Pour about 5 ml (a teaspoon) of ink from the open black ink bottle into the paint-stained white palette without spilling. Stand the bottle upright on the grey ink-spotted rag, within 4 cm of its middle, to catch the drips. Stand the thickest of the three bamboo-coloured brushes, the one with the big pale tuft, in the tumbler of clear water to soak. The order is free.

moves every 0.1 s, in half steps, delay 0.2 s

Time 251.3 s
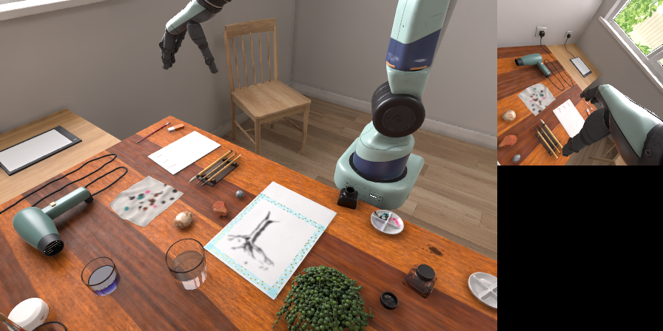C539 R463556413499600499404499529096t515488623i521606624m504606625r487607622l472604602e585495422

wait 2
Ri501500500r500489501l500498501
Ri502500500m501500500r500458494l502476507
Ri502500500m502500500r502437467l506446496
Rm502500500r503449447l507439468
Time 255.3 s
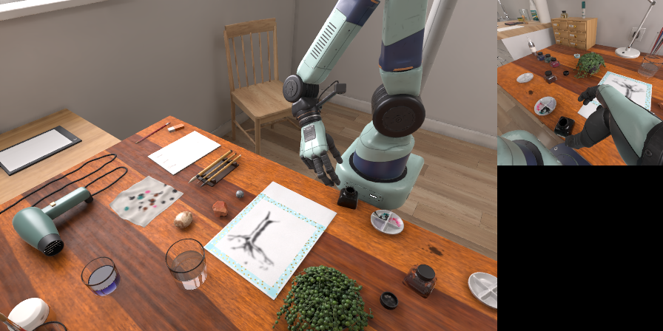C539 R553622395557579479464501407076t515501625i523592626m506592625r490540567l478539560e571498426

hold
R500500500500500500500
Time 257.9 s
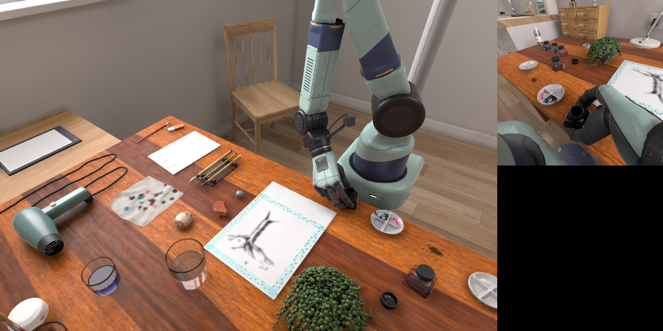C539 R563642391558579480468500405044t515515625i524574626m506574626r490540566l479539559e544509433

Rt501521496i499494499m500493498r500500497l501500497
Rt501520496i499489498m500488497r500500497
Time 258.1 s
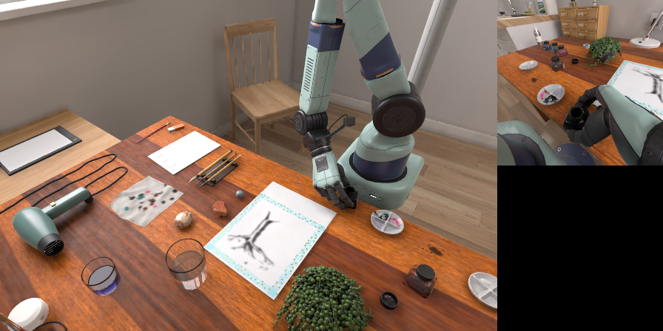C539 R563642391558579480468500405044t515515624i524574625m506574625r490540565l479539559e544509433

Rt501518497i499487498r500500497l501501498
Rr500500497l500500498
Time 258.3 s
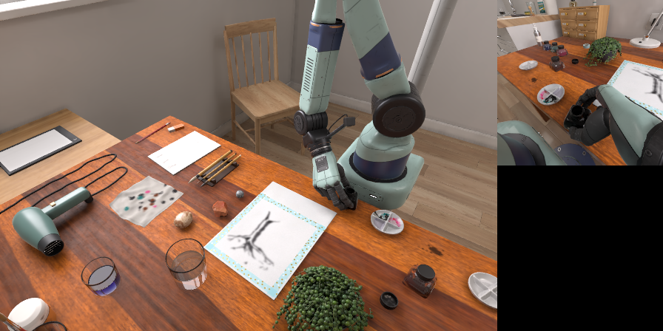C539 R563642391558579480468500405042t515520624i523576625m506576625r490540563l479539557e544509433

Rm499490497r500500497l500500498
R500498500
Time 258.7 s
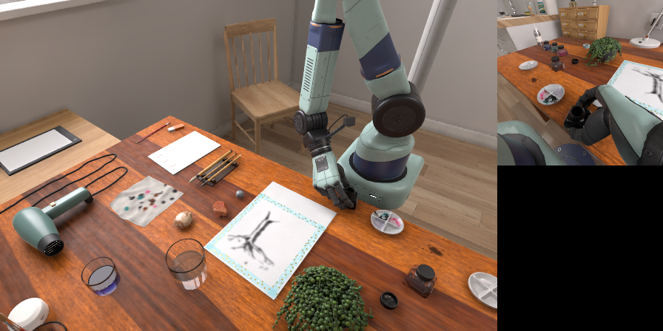C539 R563642391558579480468500405041t515518624i523575625m507574625r490540560l479540554e544509433

R488476489502504501500
R481468482506510502500t502520496r500501499l500501499
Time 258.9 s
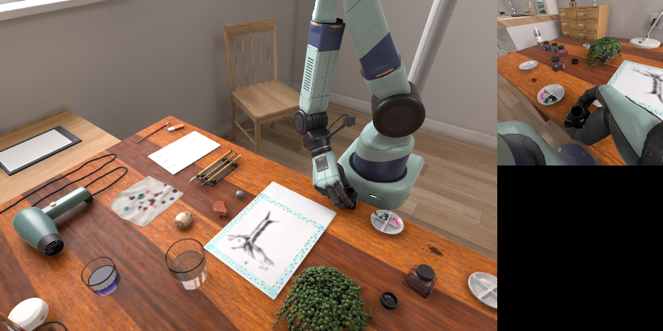C539 R563642391558579480468500405041t515518624i523574625m506574625r490540559l479540553e545509433

R471464469510518503500
R461466458513524502500
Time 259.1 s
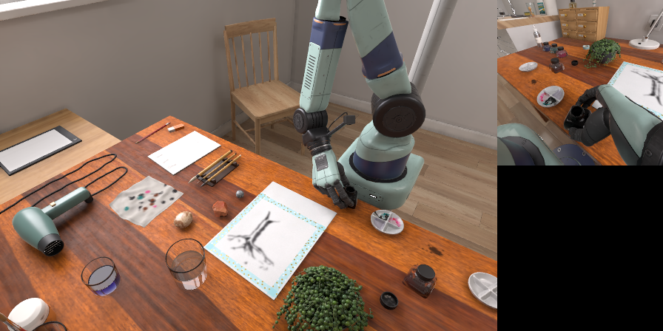C539 R561639390558579480467501406041t515518624i524574625m506574625r490541557l479541552e551505430

R456474449515530503500r499501499l500501499
R455480443518534503500
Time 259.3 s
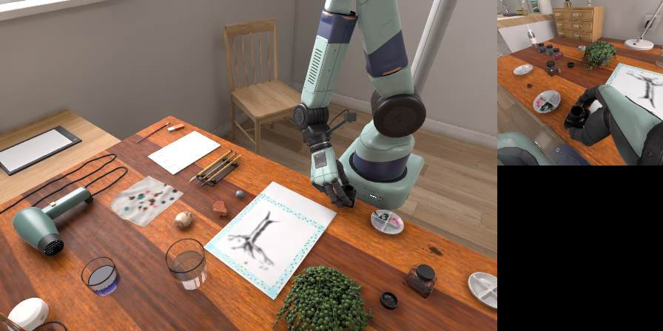C539 R559636387557580480463503407041t515518624i524574625m506574625r490541557l478541552e554503429

R457486440519538504500
R459488436519540504500
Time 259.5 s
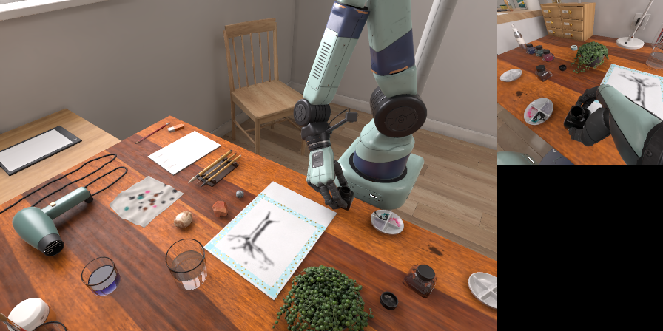C539 R555634383554581479454507411041t515518624i524574625m506574625r490542557l478542551e562500425

R468488435518540506500
R474490437517540504500
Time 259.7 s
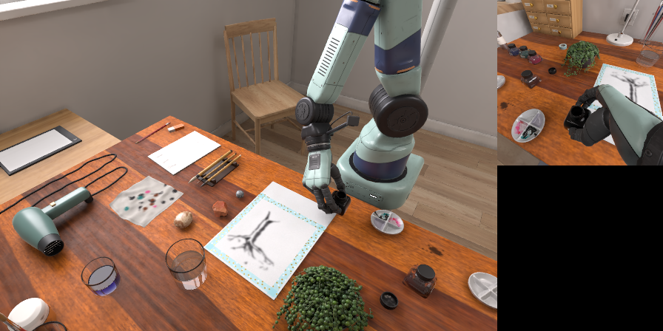C539 R551633377551583478444512418041t515518624i524574625m506574625r490542556l478542551e568498422

R484492440517540504500
R491492444517540504500
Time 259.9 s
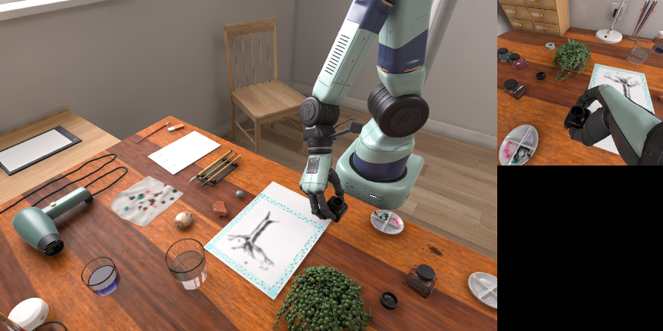C539 R547632371547585477434516427041t515518624i524574625m506574625r490542556l478542551e573497420

R501492447517538504500
R508494451515538506500
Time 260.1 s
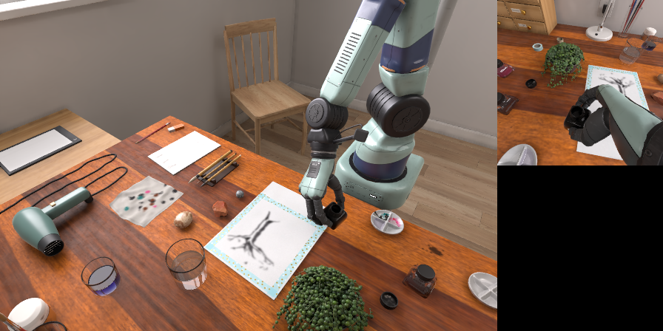C539 R545631365543587476425519437041t515518624i524574625m506574625r490542556l478542551e577496419

R516494457514538508500
R524494466514538508500
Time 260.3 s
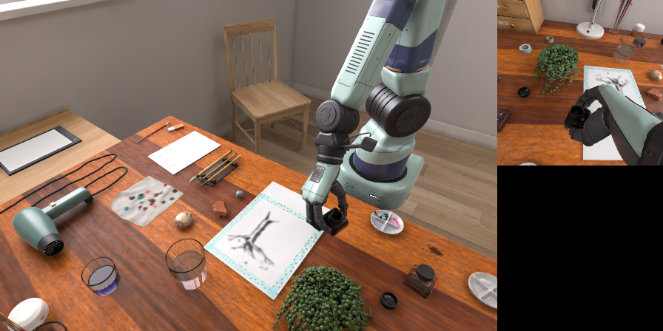C539 R545630360539589476418522448041t515518624i524574625m507574625r490542556l478542551e581496418

R533494474515538506500
R542496483515538506500
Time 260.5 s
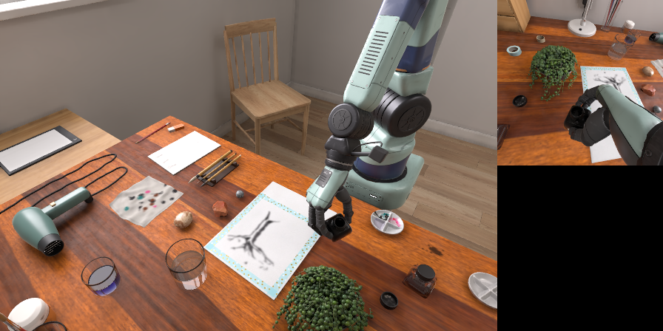C539 R546630356534591475411522459041t515518624i524574625m507574625r490542556l478542551e584495418

R549498493515538506500
R554498504516538509500
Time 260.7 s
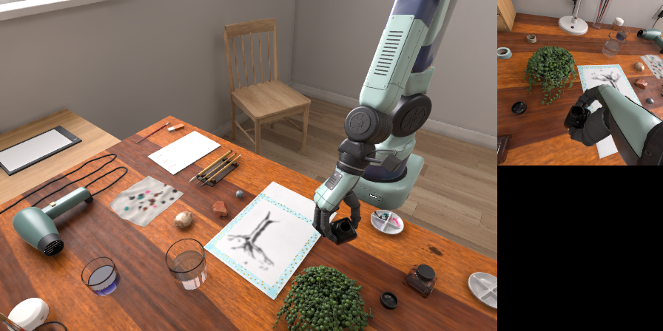C539 R549630353529593476406521472041t515518624i524574625m507574625r490542556l478542551e586495418

R560500516516538509500
R567502526517536507500
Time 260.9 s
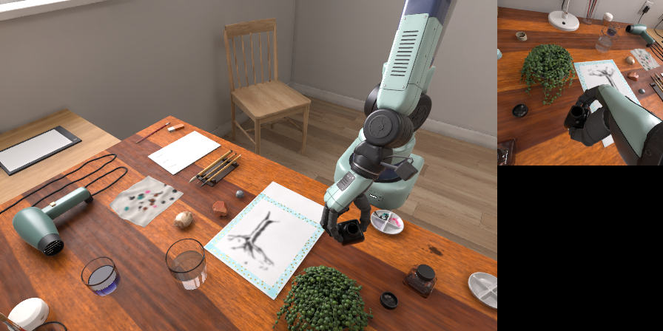C539 R553629352524594477403521485041t515518624i524574625m507574625r490542556l478542551e588495418

R571504538519536508500
R574504548520536507500
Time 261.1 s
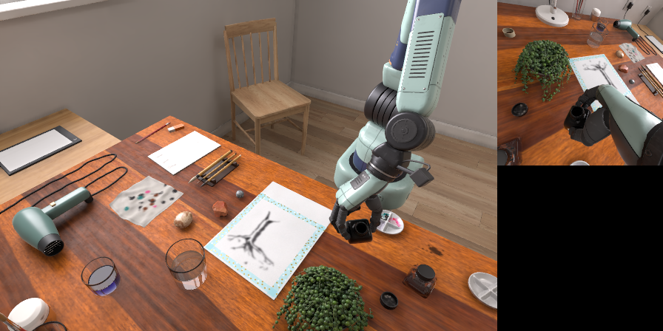C539 R560629354517597480402517502041t515518624i524574625m507574625r490542556l478542551e589495418

R576506559521534508500e469504471
R577506565520532507500
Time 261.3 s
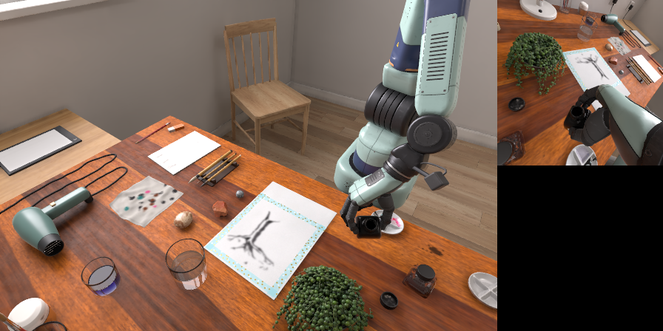C539 R564630357513598482402515511041t515518624i524574625m507574625r490542556l478542551e588495417

R568508563518528506500
R558506556517524504500
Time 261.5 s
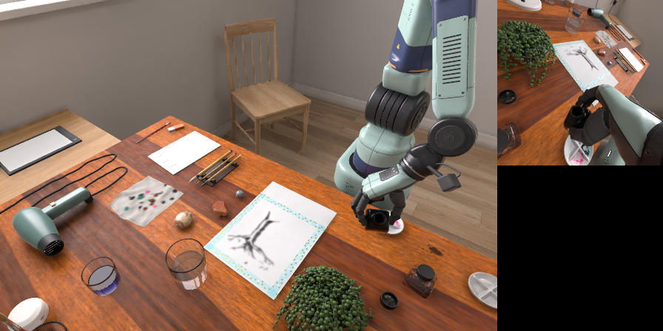C539 R571630362508599487403511523041t515518624i524574625m507574625r490542556l478542551e587495415

R541506542513518502500
R527504527510512500500
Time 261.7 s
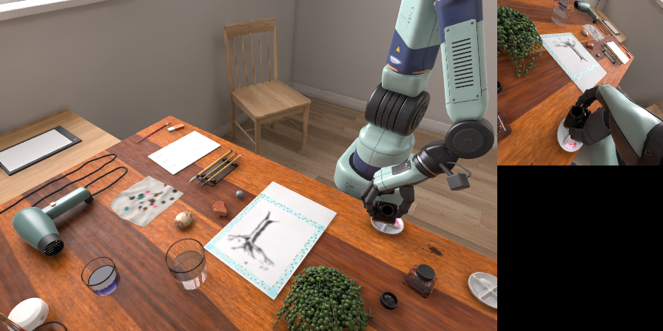C539 R579631370504600493407506535041t515518624i524574625m507574625r490542556l478542551e582496409

hold
R505502503
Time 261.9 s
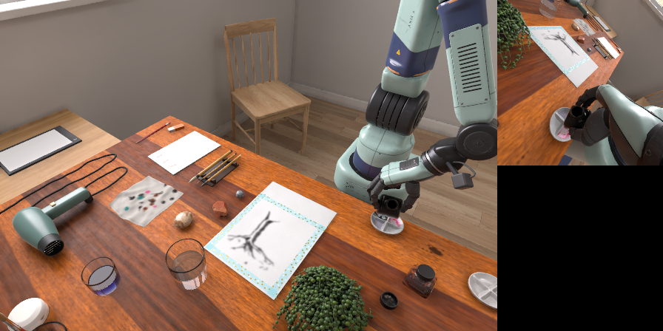C539 R582631374503600496408504539041t515518624i524574625m507574625r490542556l478542551e581496408

hold
hold
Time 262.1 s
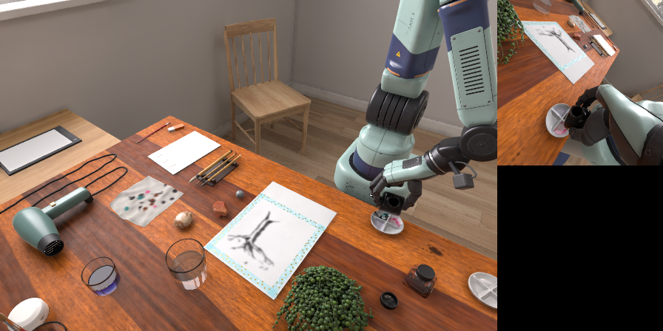C539 R584631375503600498409503542041t515518624i524574625m507574625r490542556l478542551e580497406

hold
Rt503520496r500501500
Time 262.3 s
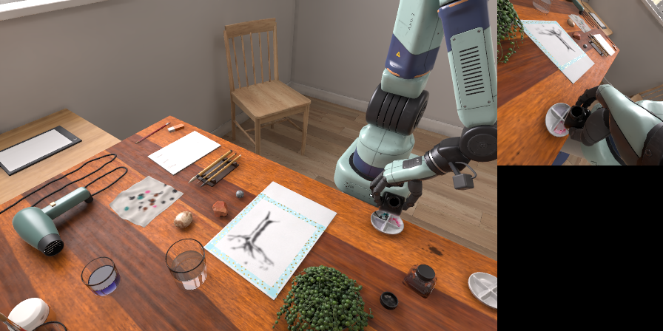C539 R584631375503600498409503542041t515518624i524574625m507574625r490542556l478542551e580497406

hold
hold
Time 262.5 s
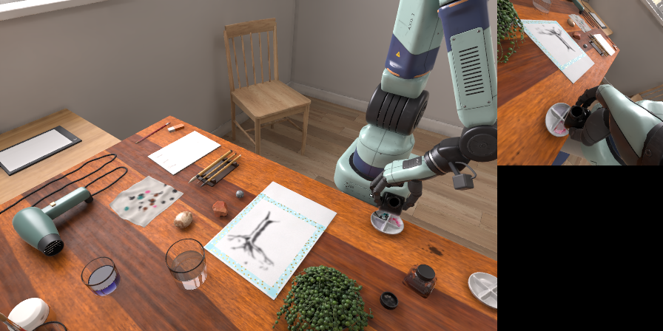C539 R584631375503600499409504542041t515518624i524574625m507574625r490542556l478542551e580497406

hold
hold
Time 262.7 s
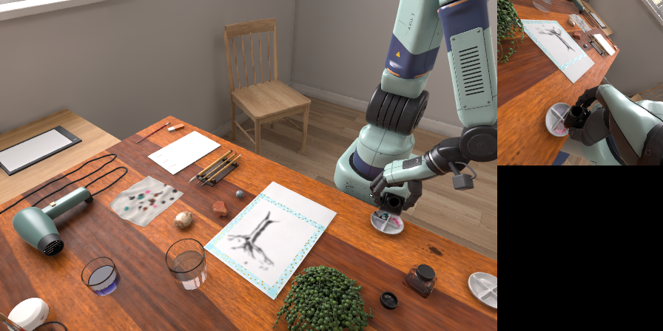C539 R584631375503600499409504542041t516518624i524574625m507574625r490543556l478542551e580497406

hold
hold
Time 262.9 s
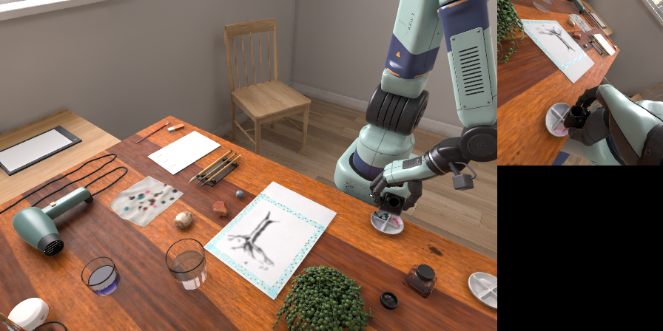C539 R584631375503600499409504542041t516518624i524574625m507574625r490543556l478542551e580497406

hold
hold
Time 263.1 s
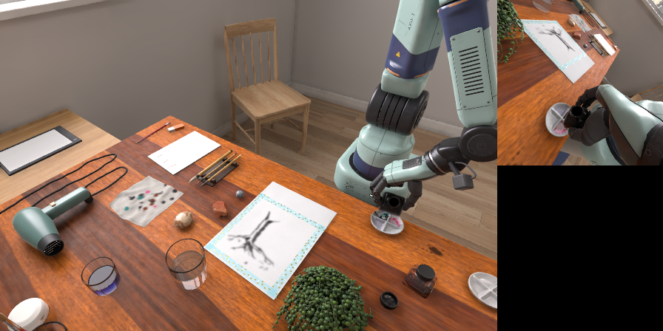C539 R584631375503600499409504542041t516518624i524574625m507574625r490543556l478542551e580497406

R500502500504500498500
R500504500508500496500
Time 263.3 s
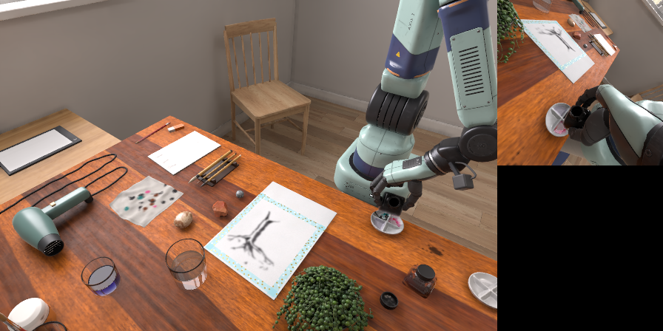C539 R584631375503600499409504542041t516518624i524574625m507574625r490543556l478542551e580497406

R501506498517500490500
R503508500527500487500
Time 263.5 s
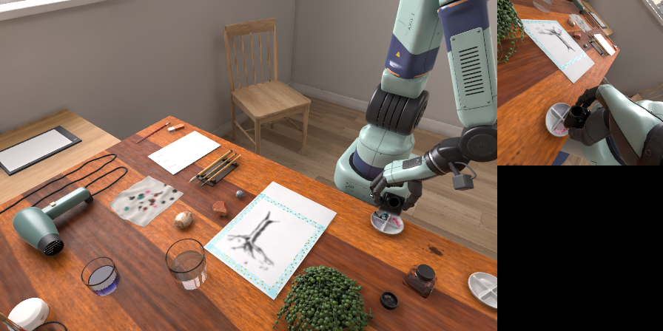C539 R584631375504600499409504542041t516518624i524574625m507574625r490543556l478542551e580497405

R501510498532500483500
R501512498534500483500
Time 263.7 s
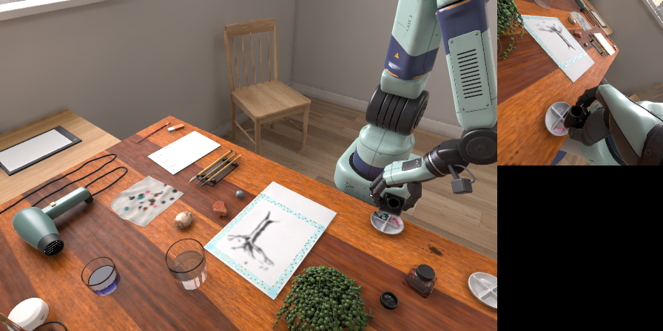C539 R584632375507600506409504542041t516518624i524574625m507574625r490543556l478542551e575498401

R500510497534500483500
R500508497530500485500
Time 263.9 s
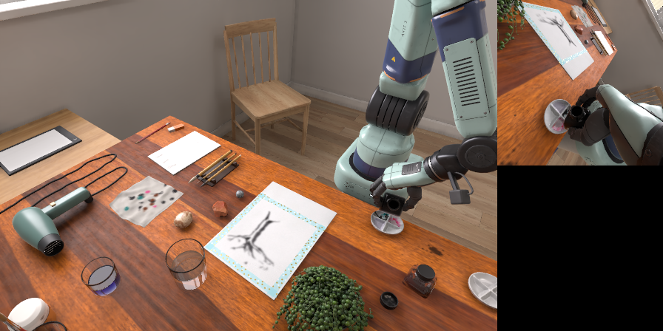C539 R585633376511598514410505542041t516518624i524575625m507574625r490543556l478542551e572500398

R497506498524500487500
R498504499520500490500t501520496
